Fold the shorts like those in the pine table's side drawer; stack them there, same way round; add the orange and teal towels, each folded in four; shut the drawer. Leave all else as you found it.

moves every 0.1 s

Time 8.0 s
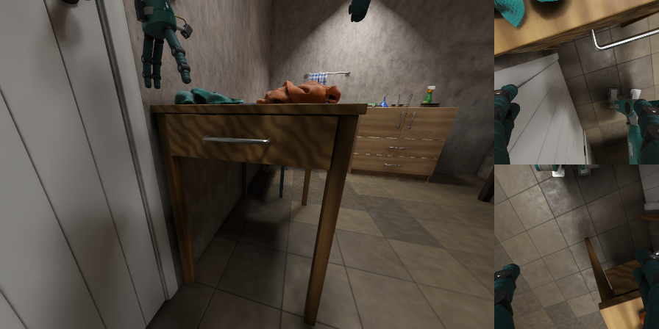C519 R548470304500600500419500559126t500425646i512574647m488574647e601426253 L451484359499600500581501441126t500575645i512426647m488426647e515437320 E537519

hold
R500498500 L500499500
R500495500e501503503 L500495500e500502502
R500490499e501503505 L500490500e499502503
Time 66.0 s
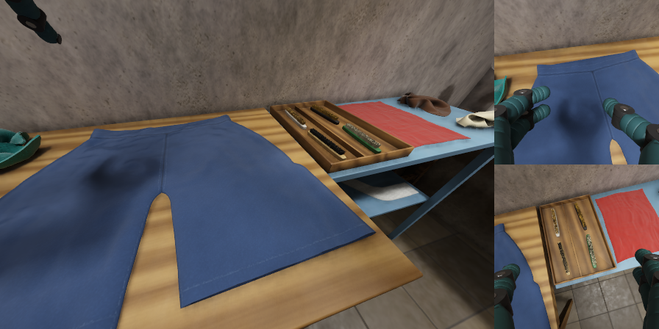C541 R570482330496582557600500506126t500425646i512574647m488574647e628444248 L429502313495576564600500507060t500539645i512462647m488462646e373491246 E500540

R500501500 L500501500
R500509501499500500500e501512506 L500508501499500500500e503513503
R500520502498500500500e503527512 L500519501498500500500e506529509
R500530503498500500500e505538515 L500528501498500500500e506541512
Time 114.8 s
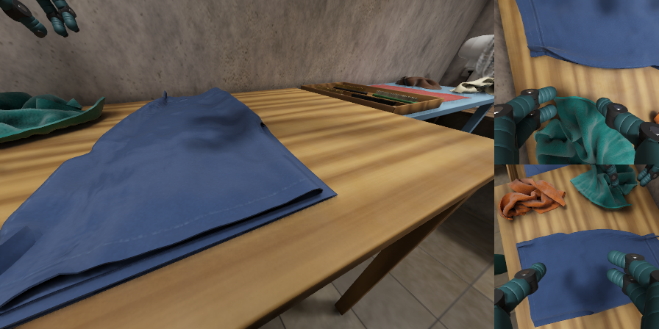C535 R476466311451587493485500599069t500456646i512543647m488543647e579423305 L421491336530594516517512402045t500531646i512470647m488470647e375462262 E491534

B502495506
B506488515
B510481525
B513475533
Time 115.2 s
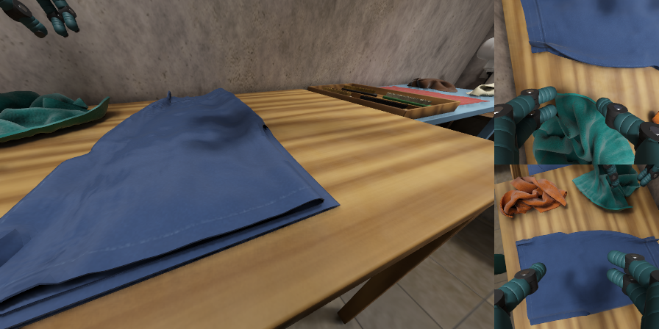C535 R476467311451587493485500599069t500456646i512543647m488543647e579423304 L421491336530594516517512402045t500531646i512470647m488470647e375462263 E491534

B516471539
B518469543
B518468545
R500500501 B517468544
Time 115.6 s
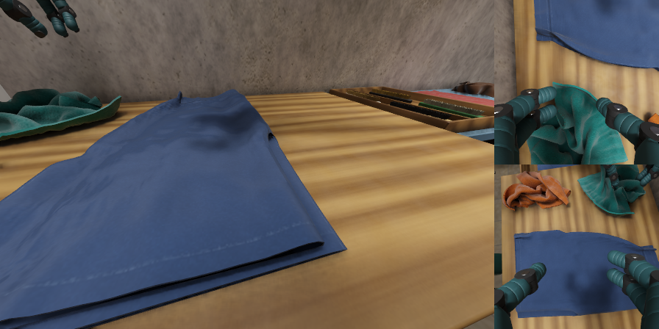C535 R476467311451587493485500599069t500456646i512543647m488543647e579423303 L421491336530594516517512402045t500531646i512470647m488470647e374462263 E491534

B516470540
B514474535
B511480528
B507486519
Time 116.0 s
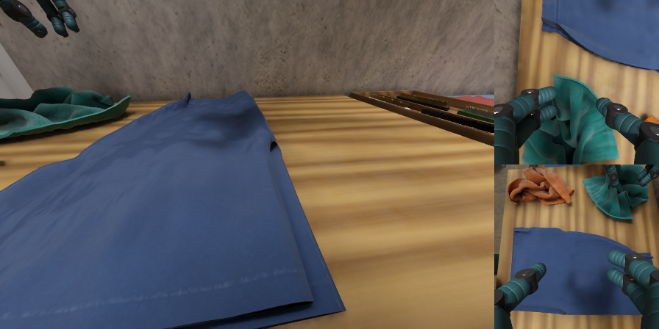C535 R476466312451587493485500599069t500456646i512543647m488543647e579423304 L421491336530594516517512402045t500531646i512470647m488470647e374462262 E491534

B503493509
hold
hold
L499500500
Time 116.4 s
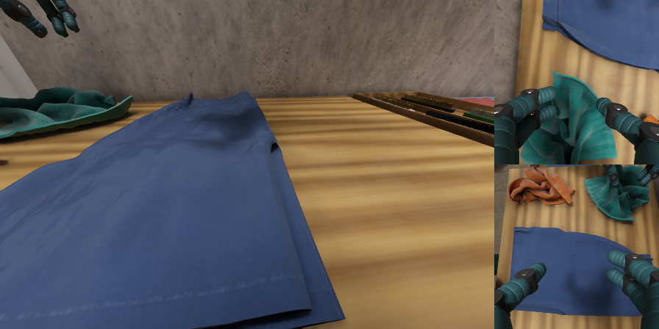C535 R476466311451587493485500599069t500456646i512543647m488543647e579423306 L421491336530594516517512402045t500531646i512470647m488470647e375462262 E491534

hold
hold
hold
hold
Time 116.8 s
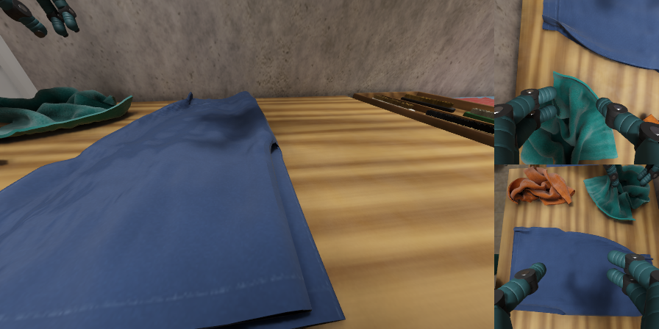C535 R476466312451587493485500599069t500456646i512543647m488543647e579423305 L421491336530594516517512402045t500531646i512470647m488470647e375462262 E491534

E503497
E516484
E532468
E537463
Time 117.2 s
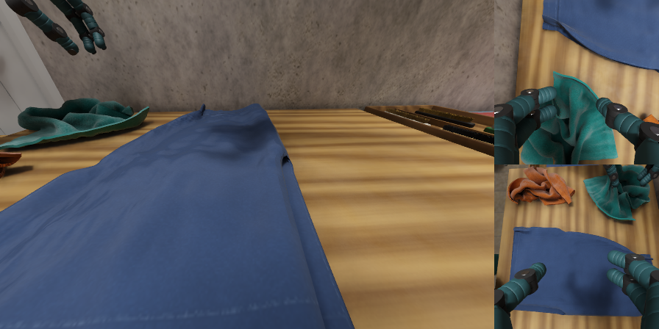C530 R482468313450587496492500600069t500456646i512543647m488543647e585425299 L429493341531594514509512401045t500531646i512470647m488470647e378464271 E496530

hold
hold
hold
hold
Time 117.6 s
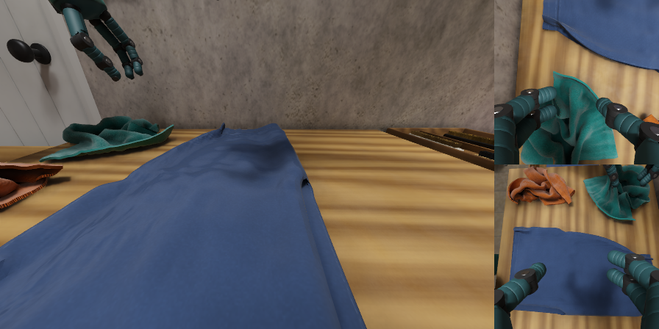C527 R488470313450587500499500600069t500456646i512543647m488543647e589426293 L437494345532594512503512401045t500531646i512470647m488470647e381465279 E500526

hold
hold
hold
R504505506500500499500t500506500i500494500m500494500 L505502503
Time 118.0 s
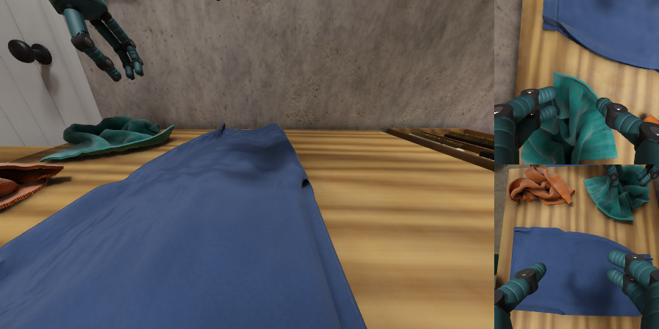C527 R488470314450587500499500600069t500456646i512543647m488542647e589426293 L437495345532594512503512401045t500531646i512470647m488470647e381465279 E500526

R509511513500500498500t500512500i500488500m500488500 L512505506499500501500
R515517521500500497500t500504500i500497500m500497500 L519509510
R519521527500500497500t500513498i500490499m500490499 L524510512499500501500
R521523529500500496500t500504500i500495500m500495500 L526511513499500501500
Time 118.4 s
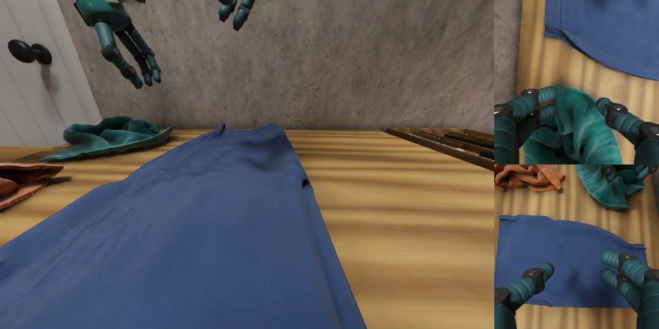C527 R495477323454589500499500600047t500468645i512533646m488533646e591431294 L446498350531595510502510401045t500531646i512470647m488470647e387467285 E500526

R521524529500500496500t500510498i500491499m500491499 L527511514498500501500
R520524528500500496500t500499500i500499500m500499500 L526511514
R520524528500500496500e500510504 L526512513499501501500
R520523528500500496500t500496501e498508504 L526511513499501502500
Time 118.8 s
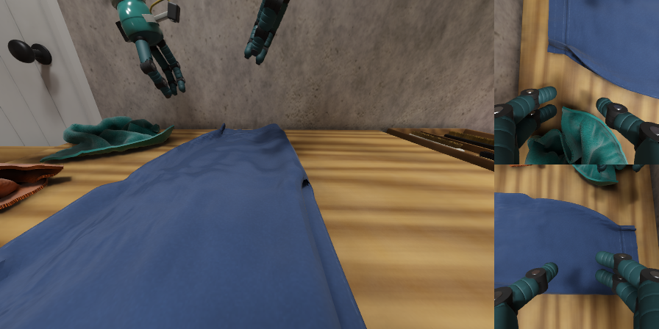C527 R504488336459591499499500600043t500470645i512530646m488529646e591437296 L457504355529595507501507400045t500531646i512470647m488470647e397470292 E500526

R520523529500501496500t500498501 L526511513
R521524529500501496500 L526512513499500501500
R520524529500500496500 L526512513499500501500
R517525529500500496500 L526512513498500501500
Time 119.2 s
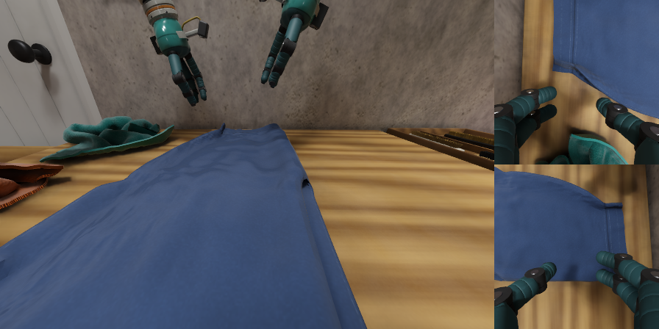C527 R512498348465594499499501600045t500468645i512530646m488530646e590442299 L468508361528596505501505400045t500531646i512470647m488470647e409471299 E500526

R514527529501500496500 L525513513498500501500
R511528529501500495500 L525514512499500501500
R509529529500500495500 L525514511499500501500
R508529529500500495500 L525515512498500502500
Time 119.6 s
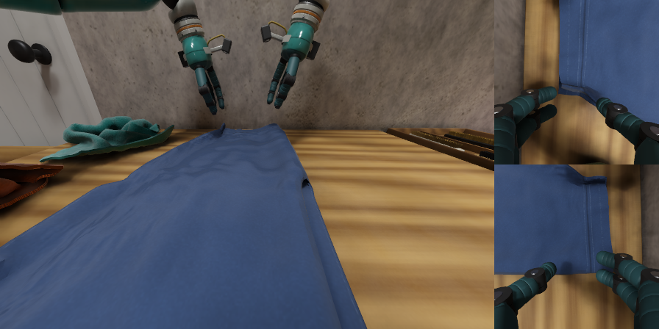C527 R517510361471596499499501600045t500468646i512530646m488530646e583449303 L479515366526597502501502400045t500531646i512470647m488470647e422472303 E500526

R508529528501501496500e477515509 L524515512498500502500
R507524523501501497500 L520512509
R505517516501500497500 L514508506499500501500
R502509508 L507504503
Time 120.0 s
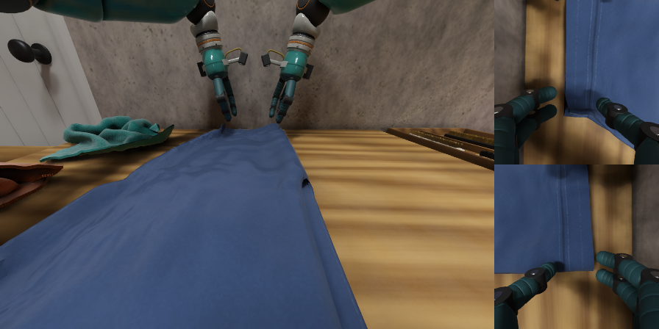C527 R520519370476597500499500600045t500468646i512530646m488530646e574455306 L487519370524597500501499400045t500531646i512470647m488470647e435471306 E500526

hold
hold
R500499500
R500500501 L500501500
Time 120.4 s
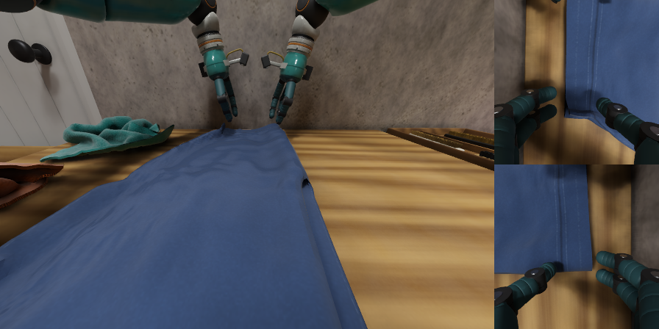C527 R520519370476597500500500600045t500468646i512530646m488530646e573456306 L487519370524597500501500400045t500531646i512470647m488470647e436471306 E500526

R499503501 L500503500
R498507500 L500507500
R498511500 L499511500
R498515501 L499514501
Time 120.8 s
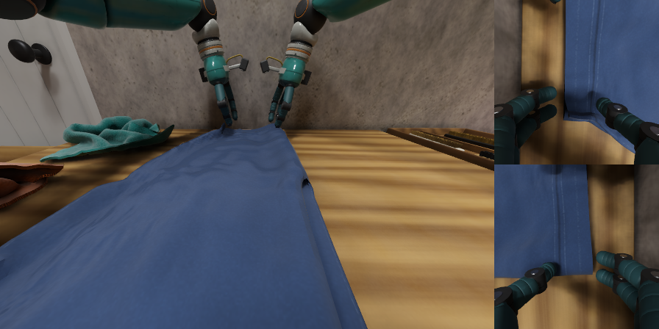C527 R519523370476597500500500600045t500468646i512530646m488530646e572457307 L486523370524597500501500400045t500531646i512470647m488470647e436473305 E500526

R497516501 L499516501
R497515501 L499516500
R498512501 L499513500
R498509500 L500508500
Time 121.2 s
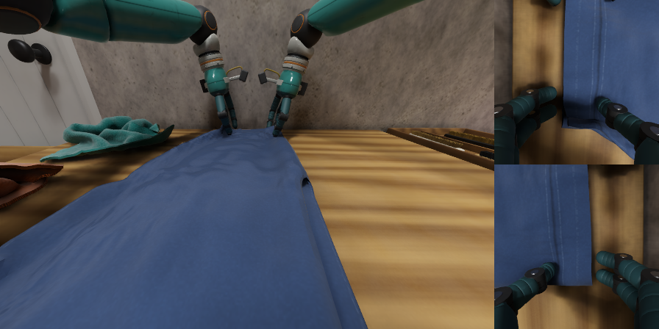C527 R518529371476597500500500600045t500468646i512530646m488530646e571461307 L486529370524597500501500400045t500531646i512470647m488470647e436476305 E500526

R499504500 L500504500
R500502500
hold
hold
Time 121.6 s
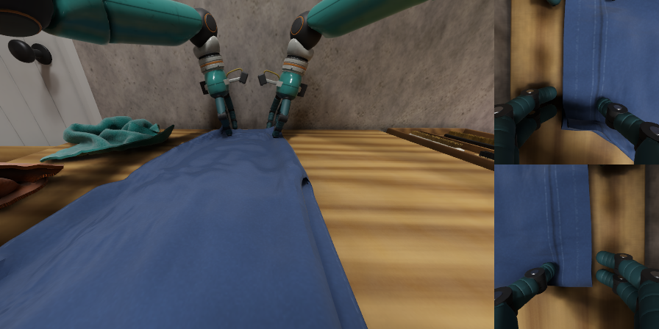C527 R518529371476597500500500600045t500468645i512530646m488530646e571462307 L486530370524597500501500400045t500531646i512470647m488470647e436477305 E500526

L500501500
R499502500 L500502500
L500503500
R499503500 L501503500
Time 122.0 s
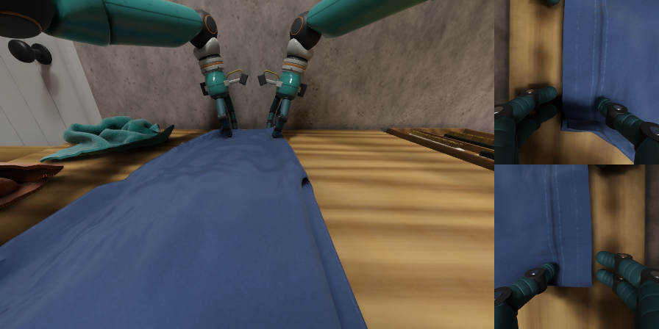C526 R518529371476597500500500600045t500468645i512530646m488530646e570462307 L486530370524597500501500400044t500531646i512470647m488470647e436477305 E500526

Rt500501500 L501504501
R499503500500500500500 L501504501t500501500
L501504500
hold
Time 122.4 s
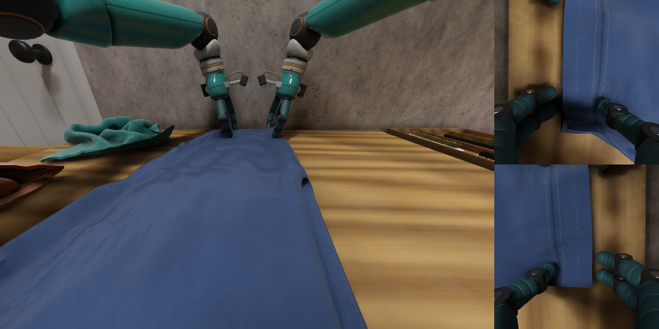C526 R518530371476597500499500600044t500469645i512530646m488530646e570462307 L486531370524597500501500400045t500531645i512470647m488470646e437477305 E500526

Lt500501500
hold
Rm500501501
R500504501t500500501
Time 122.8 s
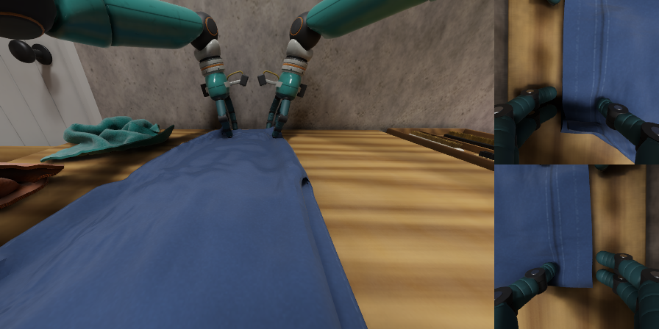C526 R518529371476597500499500600044t500469645i512530646m488530646e570462307 L486531370524597500501500400045t500531645i512470647m488470646e437477305 E500526

hold
hold
R499504500
Rt500505500i500497500m500496500 Lt500497501i500504500m500503501
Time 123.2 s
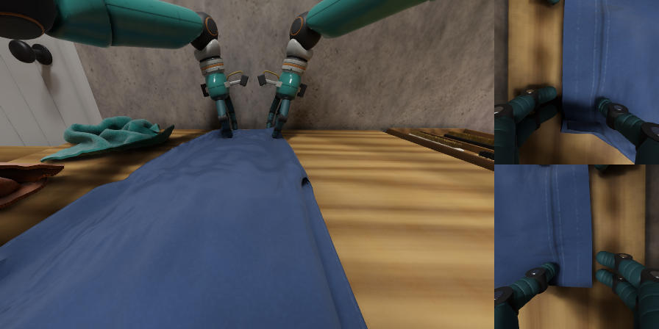C526 R518529371476597500499500600044t500469646i512530646m488530647e570462307 L486531370524597500501500400045t500531645i512470647m488470646e437477305 E500526

Rt500506500i500496501m500495500 Lt500496500i500505500m500504500
Lt500495500i500505500m500505500
R500503501t500501500i500495500m500495500 Lt500495500i500505500m500505500
Ri500494500m500495500 Lt500495500i500505500m500505500
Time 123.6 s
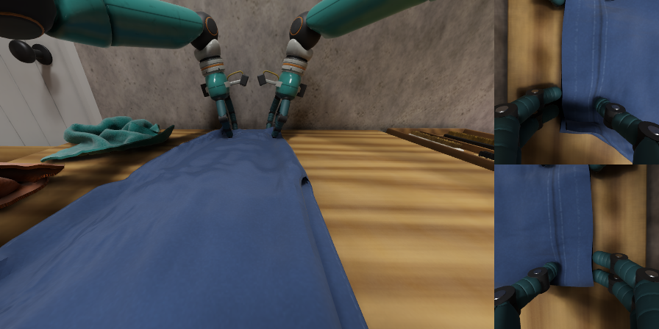C526 R518529371476597500499500600037t500471646i512525647m488524647e570462307 L486531370524597500501500400037t500528646i512476647m488473647e437477305 E500526

Ri500494500m500495500 Lt500495500i500505500m500505500
R500504501i500494500m500495500 Lt500500499i500505500m500505500
Ri500494500m500495500 Li500505500m500505500
Ri500494500m500495500 Li500505500m500505500
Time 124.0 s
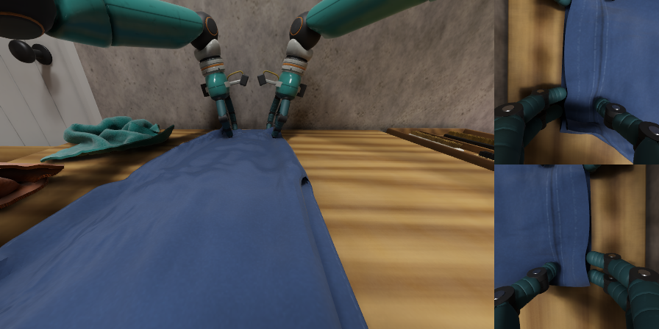C526 R518529371476597500499500600032t500470646i512518647m488519647e570462307 L486531370524597500501500400033t500529645i512481647m488477647e437477305 E500526

Ri500494500m500495500 Li500506500m500505500
Ri500494500m500494500 Lt500501500i500506500m500505500
Ri500494500m500494500 Li500506500m500505500
Ri500494500m500494500 Li500506500m500505500
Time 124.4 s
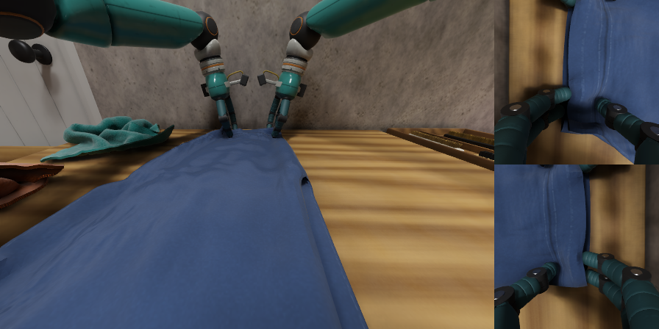C526 R518529371476597500499500600026t500470646i512512647m488514647e570462307 L487531370524597500501500400030t500530645i512487647m488479647e436477305 E500526

Ri500493499m500494499 L500505500i500506500m500506500
Ri500493499m500494499 Li500507499
Ri500494499m500494499 Li500507499m500506500
Ri500495500m500495500 Lt500501500i500507499m500506499
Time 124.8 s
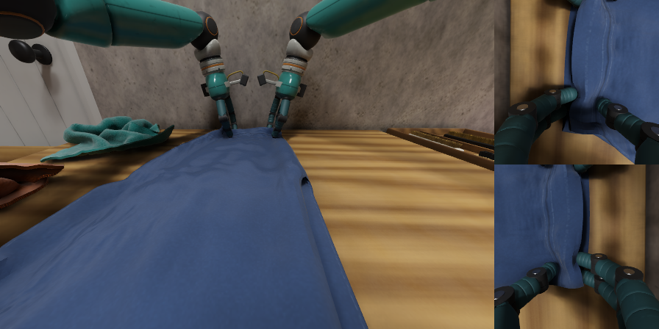C526 R518529371476597500499500600020t500470646i512505647m488509647e570462307 L487531371524597501501501400026t500531645i512493647m488482647e437477305 E500526

Ri500495500m500495500 L500504499i500506499m500506499
Ri500495500m500494500 Li500506499m500506499
Rm500494499 L500504499m500505500
Rm500493499 Li500503500m500505500
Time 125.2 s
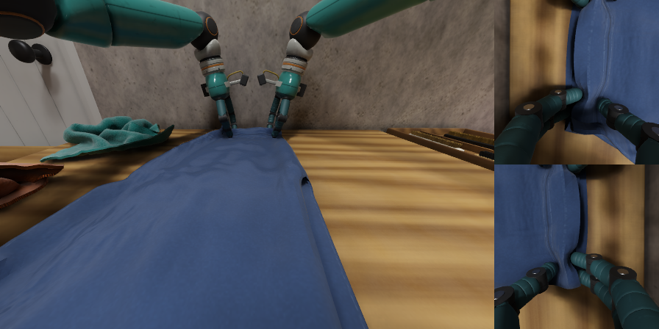C526 R518529371476597500499500600017t500469646i512501647m488505647e570462307 L487531371524597500501500400022t500531645i512498647m488486647e437477305 E500526

Rt500509498i500494497m500494497 L501505499m500505500
Rt500517495i500489494m500490494 Lm500506500
Rt500523492i500485491m500486492 L500505498m500506500
Ri500488493 L500505498m500506499
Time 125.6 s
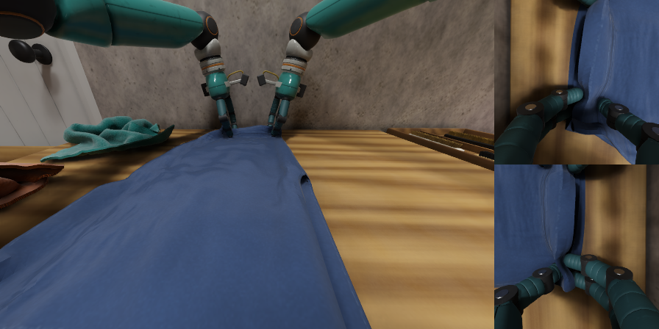C526 R517530371476597500499500600000t500479643i512494643m488497643e570462307 L487531371524597501501501400021t500532645i512499647m488488648e437477305 E500526

Rt500515495i500492496m500491496 L500505499t500501500m500507499
Lm500507499
R501503501 Lm500507499
R501504501m500491496 Lm500507499
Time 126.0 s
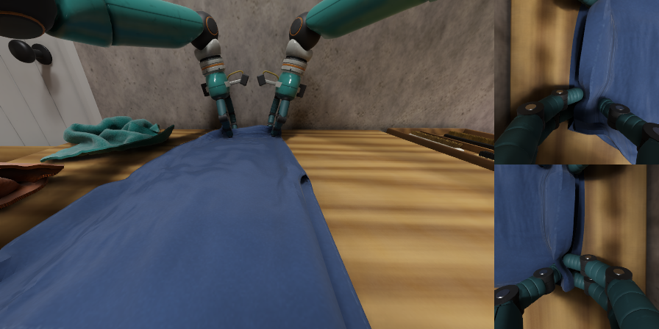C526 R517530371476597500499500600000t500479644i512494643m488497644e570462307 L487531371524597501501501400021t500533645i512499647m488491647e437477305 E500526

Lm500507499
Lm500507499
Rt500515495m500491495 Lm500507499
Lt500498500i500503499m500504498
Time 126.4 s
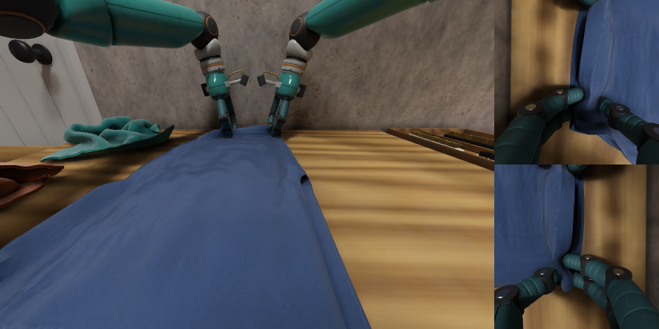C526 R517530371475597500499500600000t500479644i512494643m488496644e570462307 L487531371524597501501501400019t500533645i512499647m488494648e437477305 E500526

L500505498t500489498i500508496m500509495
R501505501 Lt500482496i500513493m500514493
Lt500481495i500513493m500515493
R501504501 L499504501500500500500t500484495m500513494
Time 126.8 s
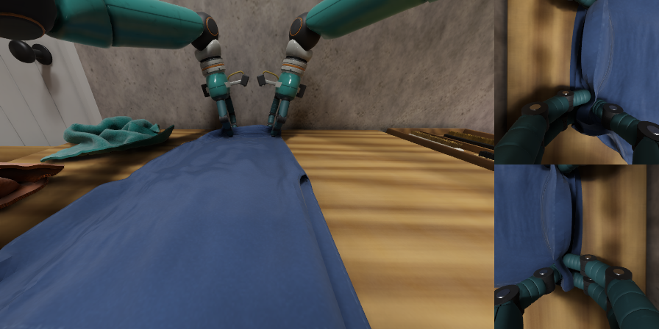C526 R517530371475597500499500600000t500479644i512494643m488496644e570462307 L487531370524597500501500400002t500524643i512507643m488502644e437477305 E500526

L499504501t500486496m500511495
hold
L499505501
Lm500511495
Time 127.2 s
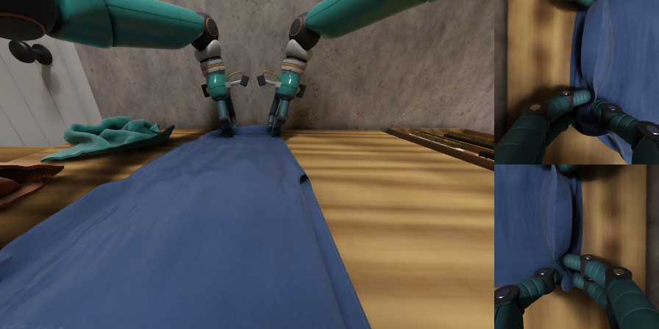C526 R517530371475597500499500600000t500479644i512494643m488496644e570462307 L487531370524597500501500400001t500523644i512507643m488502644e437478305 E500526

R501505501
hold
hold
Lt500486496
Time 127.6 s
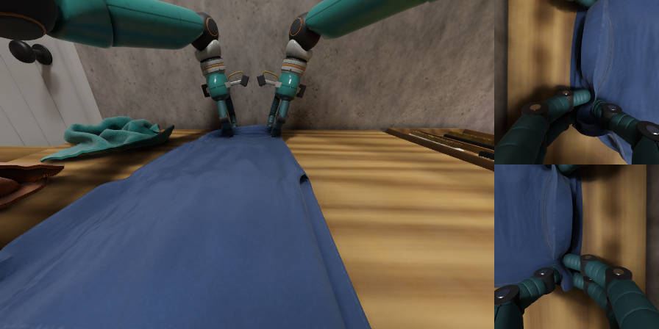C526 R517530371475597500499500600000t500479644i512494643m488496644e570462307 L487531370524597500500500400001t500523644i512507643m488503645e437477305 E500526

hold
hold
R501504501 Lm500511494
Lt500486495
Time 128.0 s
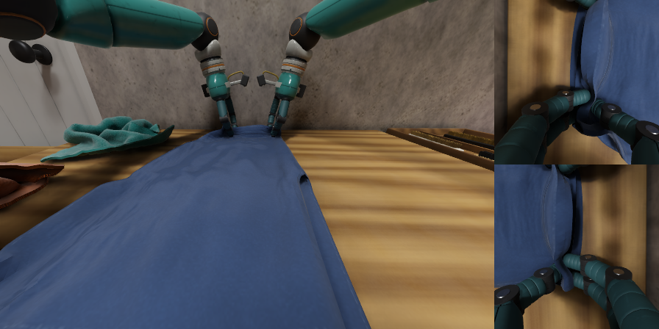C526 R517530371475597500499500600000t500479644i512494643m488496644e570462307 L487531370524597500500500400001t500523644i512507643m488503645e437477305 E500526

L499504501
R501505501
L499505501
hold
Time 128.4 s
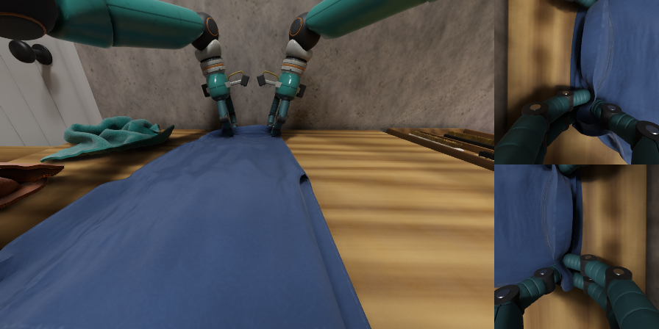C526 R517530371475597500499500600000t500479644i512494643m488496644e570462307 L487531370524597500500500400001t500523644i512507643m488503645e437477305 E500526

R501504501
hold
hold
R501505501
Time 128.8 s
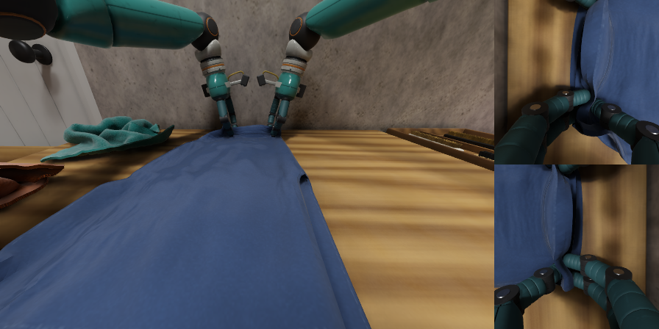C526 R517530371475597500499500600000t500479644i512494643m488496644e570462307 L487531370524597500500500400001t500523644i512507643m488503645e437477305 E500526

hold
hold
R501500501 L499501500
R501496500 L498496499
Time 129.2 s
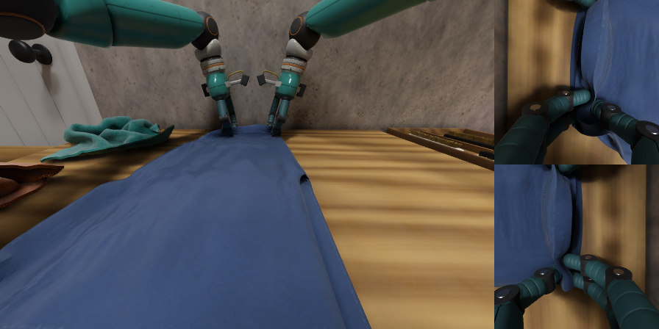C526 R517529370476597500499500600000t500480644i512494643m488496644e570462307 L487531370524597500501500400000t500522644i512507643m488503645e437477305 E500526

R501489498 L498489498
R501482496t500512496i500494497m500492496 L499483496
R501479494t500506498i500498499m500496499 L499479494t500492498i500504498m500507497
R500481494t500504499i500499500m500498499 L499481494t500498500i500499500m500503499
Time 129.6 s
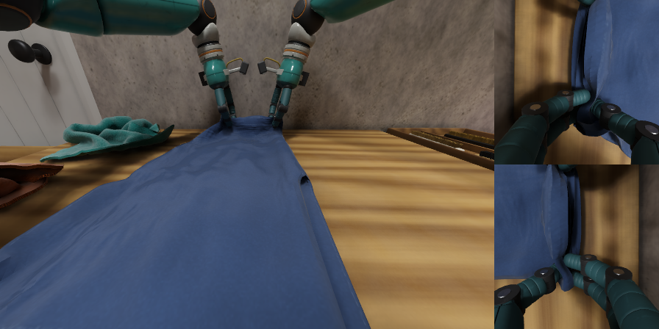C527 R518522368476597500500500600000t500480644i512494644m488497645e573458307 L487523368524597500501500400001t500522644i512506644m488503645e434475305 E500526

R500485496m500497499 L499485496i500500499
R500489497 L499489496t500497499m500504498
R500495498 Lt500496499i500501500
Rt500505498
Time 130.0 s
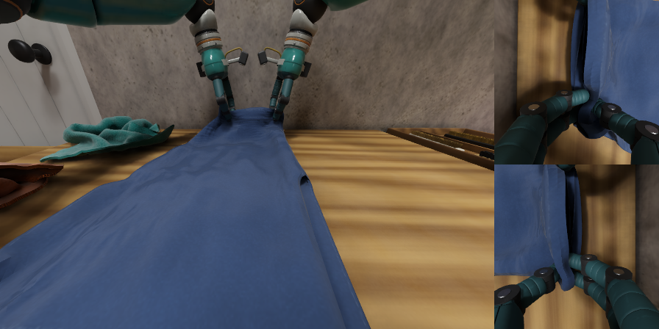C527 R518518367476597500500500600000t500479644i512495644m488497645e575455306 L486519367524597500501500400002t500523644i512505644m488502645e432474305 E500526

hold
hold
R500496496501500499500t500507498i500497499m500495498 L500496496501500500500t500494498i500502499m500505497
R500491491502500499500i500497498m500494497 L500491492502500500500t500493498i500503499m500506497
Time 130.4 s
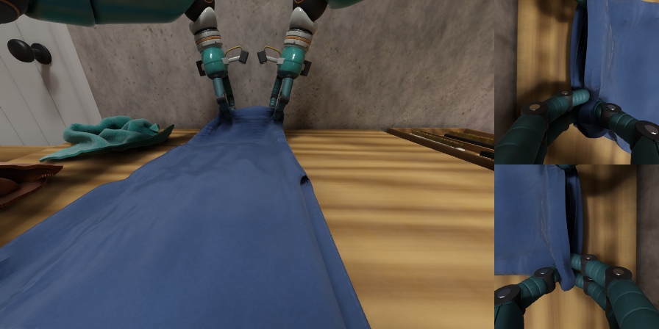C527 R517517366477597501500499600000t500480644i512495644m488497645e575455306 L486518366524597501501501400001t500523644i512506644m488503645e431474305 E500526

R500486486503500500500t500508497i500496498e516483494 L498487487503500500500
R499483483503500501500e519483492 L498484482503500500500m500506497
R500481480504500500500e520482491 L498483480504500500500i500503498
R500481480504500500500 L498483481504500500500
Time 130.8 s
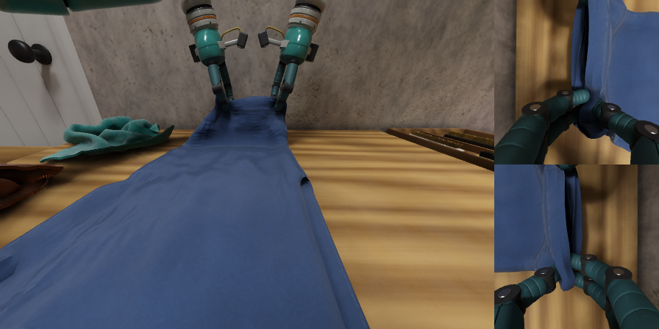C527 R517510359476597507500493600000t500480644i512495644m488497645e583448303 L486511358524597507501507400001t500522644i512506644m488503645e422473303 E500526

R499483480503500500500 L498483480503500500500
R499482480504500500500 L498482480503500500500t500491497i500505498m500508496
R499483479504500500500 L498484480503500500500t500488496i500507497m500510495e485493496
R499483479503500500500 L498484480503500500500t500493498i500503499m500506497
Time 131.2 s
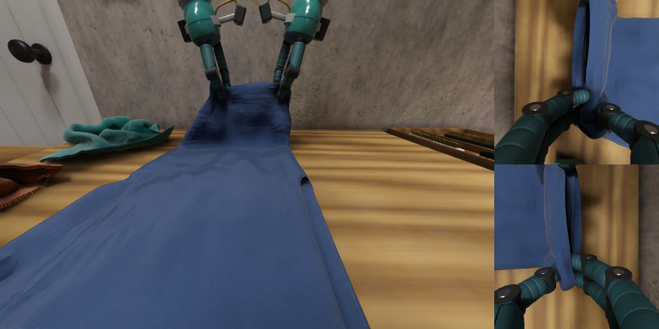C527 R517502350476596512500487599000t500480644i512495644m488497645e590442298 L485504350524596512501512401000t500522644i512506644m488503645e415472301 E500526

R498483479503500500500 L498484480504501500500t500491497i500504497m500507496
R498484480503500500500 L498485480503501500500t500492497
R499487484502500500500 L498487484502500500500i500504498
R500491488501500500500 L499491489502500500500t500494498i500503499m500506497
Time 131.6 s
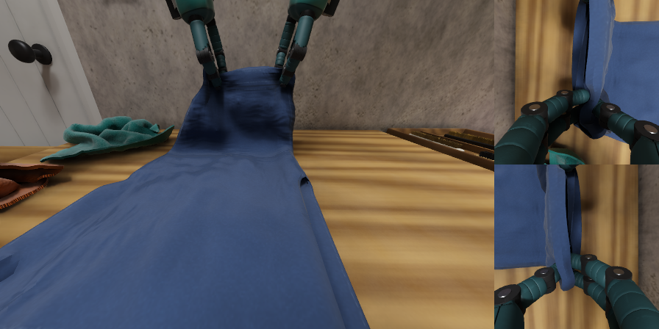C526 R516496342476596516500483599000t500480644i512495644m488497645e595437295 L485498343524596517501517401000t500522644i512506644m488503645e410470300 E500526

R500496494 L500495494
R500499498
R500500500500500500500
Li500503498
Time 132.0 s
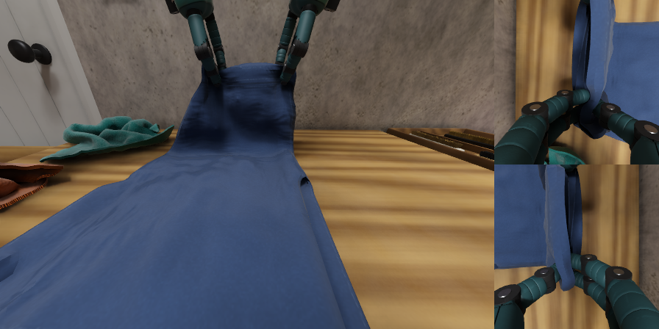C527 R516496341476596517500483599000t500480644i512495644m488497645e595436294 L485497342524595517500518402000t500522644i512506644m488503646e410469299 E500526

hold
B499500500
B492501500
B479501500
